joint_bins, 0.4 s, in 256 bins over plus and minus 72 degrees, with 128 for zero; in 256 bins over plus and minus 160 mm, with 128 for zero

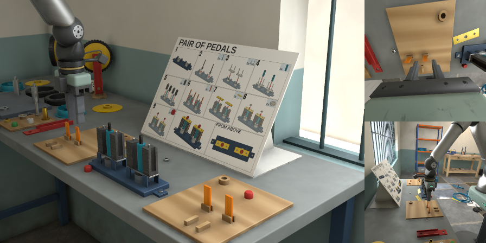R joints 5 31 11 115 -10 35 13, 502 33 846, 0 0 -100, -1 -100 0, 34. Torso joints 483. Camera -54 -1015 1196, 63 71 -30, 75 -67 -1

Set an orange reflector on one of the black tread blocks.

127 128 128 128 127 128 128 78 128
